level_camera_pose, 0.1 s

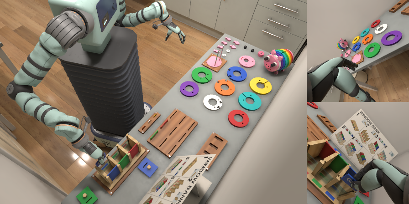R -236 878 333, 3 100 -3, 77 -4 -63, 0, tips 12 31 104, 17 43 106, 4 45 106. L 98 884 1043, 0 100 0, -96 0 28, 81, tips 13 10 103, 18 -89 104, 3 -90 105. Base. Camera 1023, -2 82 57, 100 3 0
R441720333503600497577496437000t500500500i500500500m500500500 L524721511500600500404500528081t500500500i500500500m500500500 B500500500

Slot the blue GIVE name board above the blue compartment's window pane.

R442719334t502510497i500497498m500497498
